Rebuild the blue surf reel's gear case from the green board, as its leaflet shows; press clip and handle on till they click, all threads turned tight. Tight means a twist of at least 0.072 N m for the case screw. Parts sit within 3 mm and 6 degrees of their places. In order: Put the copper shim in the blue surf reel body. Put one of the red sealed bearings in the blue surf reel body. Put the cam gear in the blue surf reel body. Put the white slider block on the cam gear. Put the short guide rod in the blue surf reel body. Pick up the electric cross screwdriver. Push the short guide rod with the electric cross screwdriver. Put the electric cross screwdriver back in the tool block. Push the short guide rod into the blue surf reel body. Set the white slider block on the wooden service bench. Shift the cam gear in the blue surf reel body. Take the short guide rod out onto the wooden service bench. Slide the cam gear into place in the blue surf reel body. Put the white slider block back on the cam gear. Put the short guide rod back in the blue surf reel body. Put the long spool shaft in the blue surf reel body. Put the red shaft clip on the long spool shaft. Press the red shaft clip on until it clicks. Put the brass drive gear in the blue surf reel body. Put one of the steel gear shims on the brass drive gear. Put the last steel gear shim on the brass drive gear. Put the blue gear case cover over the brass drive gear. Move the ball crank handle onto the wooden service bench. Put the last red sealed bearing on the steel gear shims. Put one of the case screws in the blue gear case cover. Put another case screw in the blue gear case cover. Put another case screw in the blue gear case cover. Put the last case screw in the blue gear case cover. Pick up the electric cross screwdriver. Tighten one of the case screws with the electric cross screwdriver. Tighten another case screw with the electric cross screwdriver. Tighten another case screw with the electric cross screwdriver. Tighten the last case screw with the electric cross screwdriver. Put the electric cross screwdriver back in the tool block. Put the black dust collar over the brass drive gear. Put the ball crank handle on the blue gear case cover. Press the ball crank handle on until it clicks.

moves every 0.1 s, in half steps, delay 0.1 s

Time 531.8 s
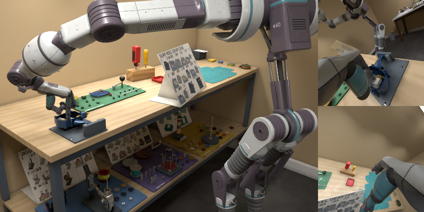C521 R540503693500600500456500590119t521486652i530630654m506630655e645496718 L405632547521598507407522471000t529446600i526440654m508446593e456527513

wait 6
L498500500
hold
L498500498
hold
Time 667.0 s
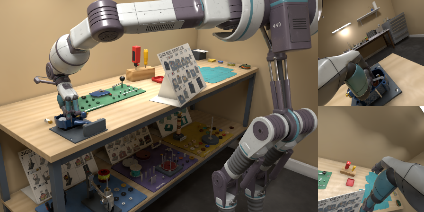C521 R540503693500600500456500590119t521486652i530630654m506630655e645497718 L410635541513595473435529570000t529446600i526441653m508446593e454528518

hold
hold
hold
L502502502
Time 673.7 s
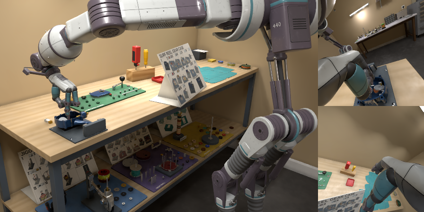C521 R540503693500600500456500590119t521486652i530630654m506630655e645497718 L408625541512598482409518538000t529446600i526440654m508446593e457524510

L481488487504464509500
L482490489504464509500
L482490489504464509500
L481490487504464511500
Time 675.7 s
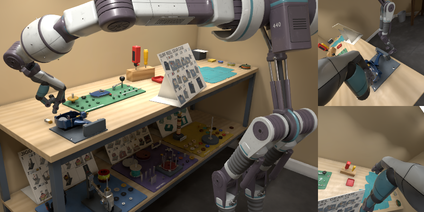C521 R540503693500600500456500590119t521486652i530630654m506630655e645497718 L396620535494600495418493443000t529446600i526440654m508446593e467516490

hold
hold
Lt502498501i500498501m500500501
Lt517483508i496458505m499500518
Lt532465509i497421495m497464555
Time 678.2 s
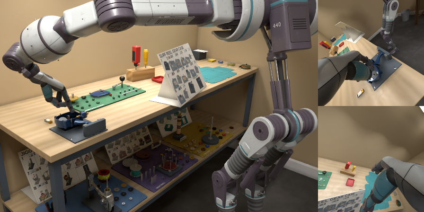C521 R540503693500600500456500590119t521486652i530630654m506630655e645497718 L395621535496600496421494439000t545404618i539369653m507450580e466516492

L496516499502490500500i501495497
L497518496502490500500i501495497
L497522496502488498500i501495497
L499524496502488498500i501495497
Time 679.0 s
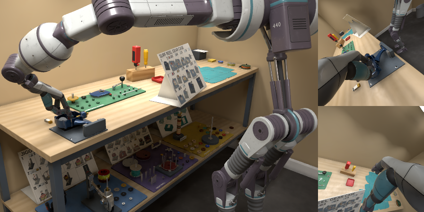C521 R540503693500600500456500590119t521486652i530630654m506630655e645497718 L394630534498600498432497427000t545404618i540369653m507450580e465518494

L503512495502494500500i500495497
L502510498500494500500i501495497
L502506498500496500500i501495497
L500504498i501495497
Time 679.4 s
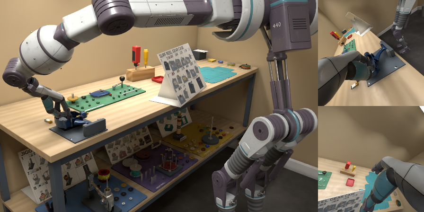C521 R540503693500600500456500590119t521486652i530630654m506630655e645497718 L395632533499600498436498424000t545404618i539369653m507450580e465518493

Li501495497
L500502500i501495497
Li501495497
Li501495497
Li501495497
Li500495497
Li500495497
Li500495497
Li501495497
Li501495497
Li501495497
L500504500i501495497
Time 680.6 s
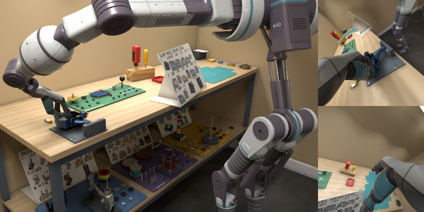C521 R540503693500600500456500590119t521486652i530630654m506630655e645497718 L395633533498600499436498424000t545404618i539369653m507450580e465518494

Li501495497
Li501495497
Li501495497
Li500496497
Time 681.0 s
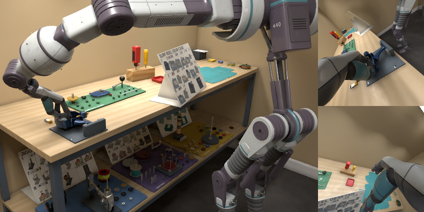C521 R540503693500600500456500590119t521486652i530630654m506630655e645497718 L395633533498600499436498424000t545404618i540368653m507450580e465518494

Li500496497
Li500495497
Li501495497
Li501495497
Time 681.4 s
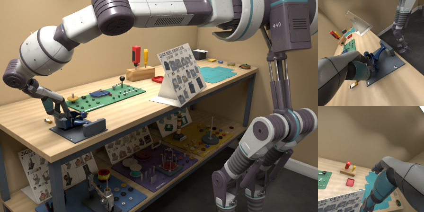C521 R540503693500600500456500590119t521486652i530630654m506630655e645497718 L395633533498600499436498424000t545404618i539369653m507450580e465518494

Li501495497
L500502500i501495497
Li501495497
L500502500i501495497
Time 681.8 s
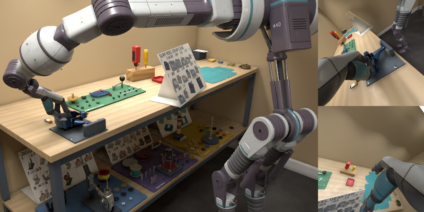C521 R540503693500600500456500590119t521486652i530630654m506630655e645497718 L395633533498600499436498424000t545404618i540369653m507450580e465518494

Li501495496
Li501494495
hold
Li500498498
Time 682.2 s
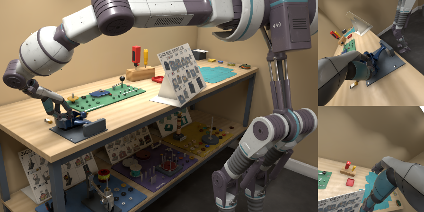C521 R540503693500600500456500590119t521486652i530630654m506630655e645497718 L395634533499600499436498424000t545404618i540365650m507450580e465518494

Li500500501
hold
hold
hold
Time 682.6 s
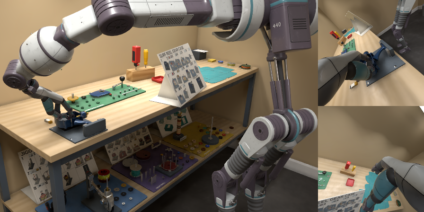C521 R540503693500600500456500590119t521486652i530630654m506630655e645497718 L395634533498600499436498424000t545404618i540364650m507450580e465518494

L500502500
hold
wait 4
L500502500
hold
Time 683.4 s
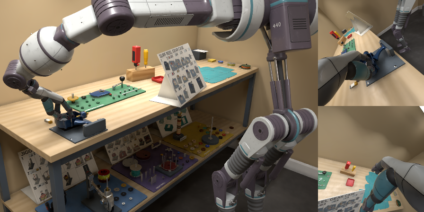C521 R540503693500600500456500590119t521486652i530630654m506630655e645497718 L395634533498600499436498424000t545404618i540364650m507450580e465518494

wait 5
L500502500
hold
L500502500
hold
hold
hold
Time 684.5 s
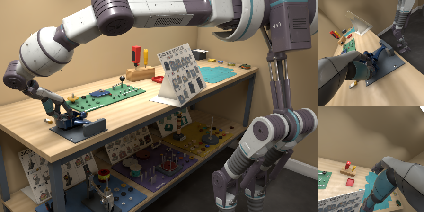C521 R540503693500600500456500590119t521486652i530630654m506630655e645497718 L395634533499600499436498424000t545404618i540364650m507450580e464519495

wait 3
L502502498i499501500
hold
L503500495
L503500495
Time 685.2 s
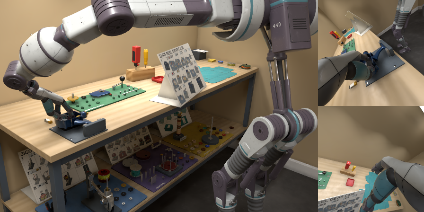C521 R540503693500600500456500590119t521486652i530630654m506630655e645497718 L395634532499600499436498424000t545404618i539364649m507450580e464518494

L503502495
L503502495i501501500
hold
L502502498
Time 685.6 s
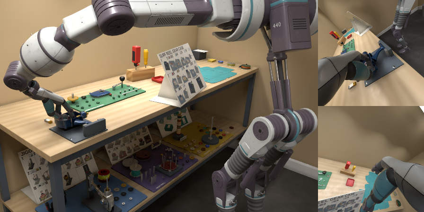C521 R540503693500600500456500590119t521486652i530630654m506630655e645497718 L396634531499600499436498424000t545404618i540364649m507450580e465518494

L502502498
hold
hold
hold
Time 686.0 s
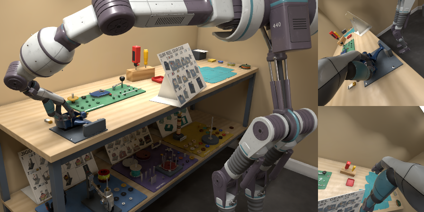C521 R540503693500600500456500590119t521486652i530630654m506630655e645497718 L396635531499600499436498424000t545404618i540364649m507450580e465518493

Li500501501
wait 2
L500500500
hold
L500498498
hold
L500496500
L498494500
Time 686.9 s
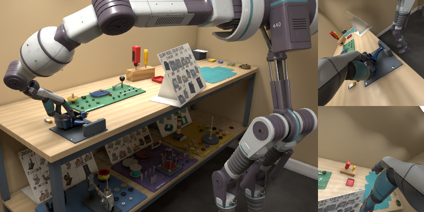C521 R540503693500600500456500590119t521486652i530630654m506630655e645497718 L396634531499600499436498424000t545404618i540365650m507450580e465518493

L495494497i500499500
L493496493
L488498490
L485500487
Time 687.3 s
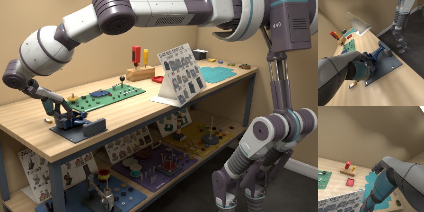C521 R540503693500600500456500590119t521486652i530630654m506630655e645497718 L396633530498600499436498424000t545404618i540364650m507450580e465518493

L488502488
L490504490
L495508495
L498508498
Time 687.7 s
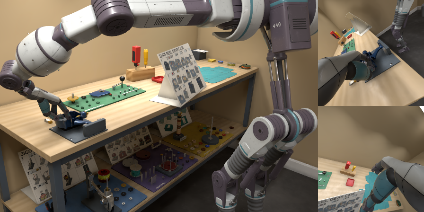C521 R540503693500600500456500590119t521486652i530630654m506630655e645497718 L393633528499600499436498424000t545404618i540364650m507450580e464519495

L500508500
L500506500
Li500499499
hold
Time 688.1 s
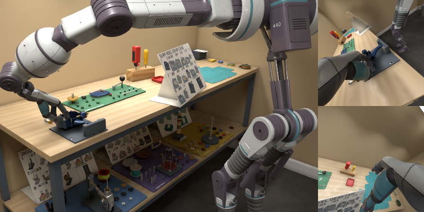C521 R540503693500600500456500590119t521486652i530630654m506630655e645497718 L393635528499600499436498424000t545404618i540363650m507450580e463519496

hold
Li500501500
hold
Li499502501
hold
Li499503501
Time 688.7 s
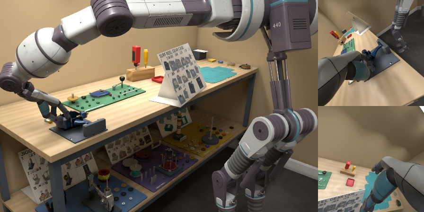C521 R540503693500600500456500590119t521486652i530630654m506630655e645497718 L393635528499600499436498424000t545404618i540363649m507450580e463519496

hold
hold
L500504500
Li500502501
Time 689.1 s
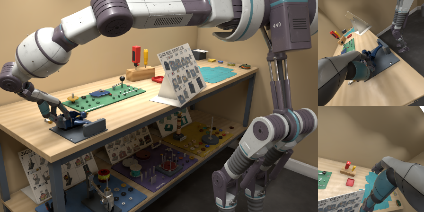C521 R540503693500600500456500590119t521486652i530630654m506630655e645497718 L393635528499600499436498424000t545404618i540364649m507450580e463519496

hold
hold
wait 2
L498502498
L498500498
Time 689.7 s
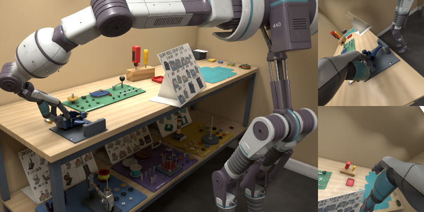C521 R540503693500600500456500590119t521486652i530630654m506630655e645497718 L393635528499600499436499423000t545404618i540364650m507450580e463520497

L498498498i501502501
L498500498
Li500499500
L500502498
L500502498
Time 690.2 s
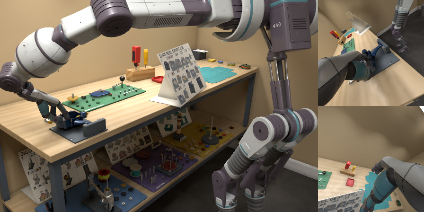C521 R540503693500600500456500590119t521486652i530630654m506630655e645497718 L392635527499600499436498424000t545404618i540364650m507450580e463519497

Li500499499
L500502500
hold
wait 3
L500500502495500497500
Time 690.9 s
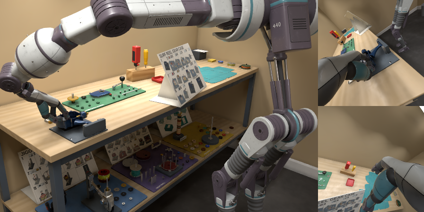C521 R540503693500600500456500590119t521486652i530630654m506630655e645497718 L392635527499600499436498424000t545404618i540363649m507450580e463520497

L498502502491500494500i500501501
L498502502493500495500
hold
hold
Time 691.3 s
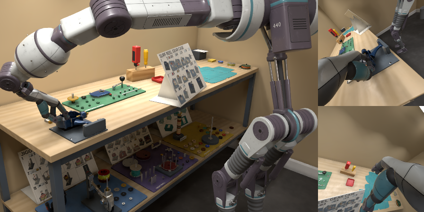C521 R540503693500600500456500590119t521486652i530630654m506630655e645497718 L392635527501600494436497424000t545404618i540364650m507450580e462521499

hold
hold
hold
hold
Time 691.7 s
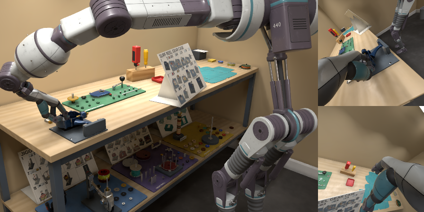C521 R540503693500600500456500590119t521486652i530630654m506630655e645497718 L392635527501600494436497424000t545404618i540364650m507450580e462521499

hold
L500502500
Li500500499
hold
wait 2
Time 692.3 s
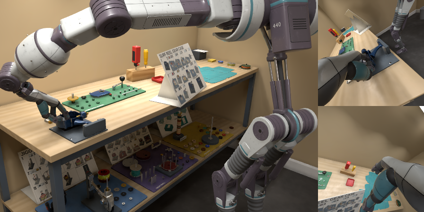C521 R540503693500600500456500590119t521486652i530630654m506630655e645497718 L392635527501600494436497424000t545404618i540364649m507450580e462521499

hold
hold
L500502500i500500501
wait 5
L500500500
L502500502
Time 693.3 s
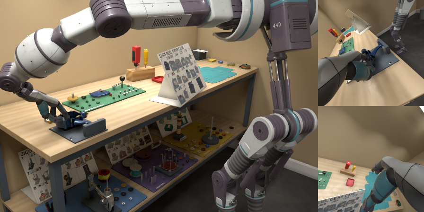C521 R540503693500600500456500590119t521486652i530630654m506630655e645497718 L392636527502600494436497424000t545404618i540364650m507450580e462521499

Li500500499
hold
hold
hold
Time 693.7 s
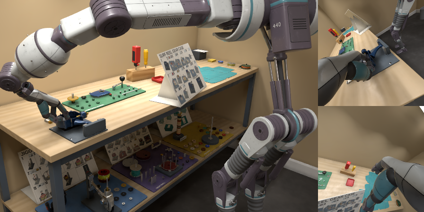C521 R540503693500600500456500590119t521486652i530630654m506630655e645497718 L393636527502600494436497424000t545404618i540364649m507450580e462521499

Li500501500
Li500501501
Li500502501
hold
Li500499500
Li500499500
L500500502
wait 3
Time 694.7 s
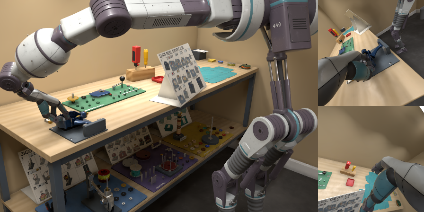C521 R540503693500600500456500590119t521486652i530630654m506630655e645497718 L393635528501600494436497424000t545404618i540364650m507450580e462520499

hold
Li499499500
hold
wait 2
L502502502
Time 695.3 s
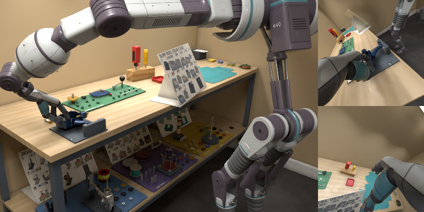C521 R540503693500600500456500590119t521486652i530630654m506630655e645497718 L393635528502600494436497424000t545404618i539364650m507450580e462520499

hold
Li501499500
hold
Li501499499
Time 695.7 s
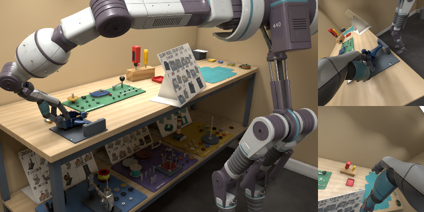C521 R540503693500600500456500590119t521486652i530630654m506630655e645497718 L393635528502600494436497424000t545404618i539365650m507450580e462520499

Li501498499
L500500500498500500500
L500500500i501498499
hold
hold
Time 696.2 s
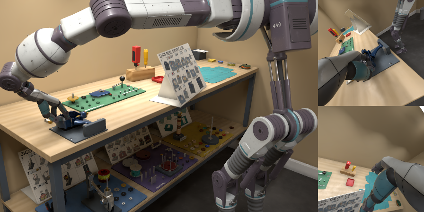C521 R540503693500600500456500590119t521486652i530630654m506630655e645497718 L393635528502600494436496424000t545404618i540364650m507450580e462520499

L498500498
L497500496
L500498498494500503500i500498499
L500492500491500508500i500499500
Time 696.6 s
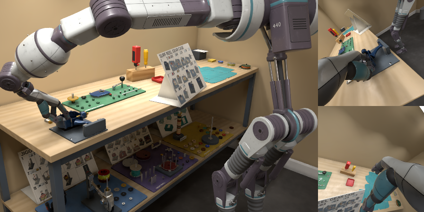C521 R540503693500600500456500590119t521486652i530630654m506630655e645497718 L393635527502600493436496424000t545404618i541363649m507450580e462520499

L502488502488500510500i500501500e518488466
L505488503486500511500
L503490506488500510500i499502501
L501492504490500510500
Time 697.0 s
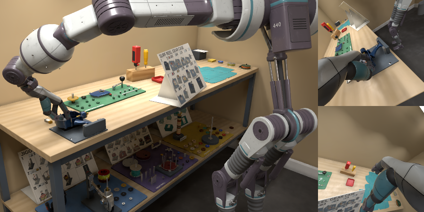C521 R540503693500600500456500590119t521486652i530630654m506630655e645497718 L393633528494599484436484425000t545404618i541363649m507450580e465518493

hold
hold
hold
L500500500
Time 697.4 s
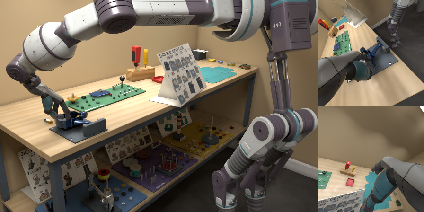C521 R540503693500600500456500590119t521486652i530630654m506630655e645497718 L393632528491598481437480425000t545404618i540363649m507450580e467516491

L500500500i500502500
hold
Li500501500
hold
Li500501501
Li500500501
L500502500
hold
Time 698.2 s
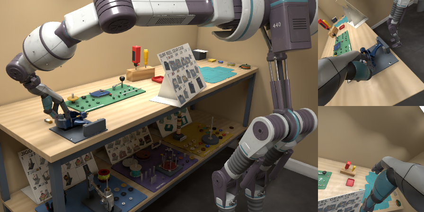C521 R540503693500600500456500590119t521486652i530630654m506630655e645497718 L393632528491598481437480425000t545404618i540365650m507450580e467516491

Li500499499
Li500498499
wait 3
L500502502
hold
hold
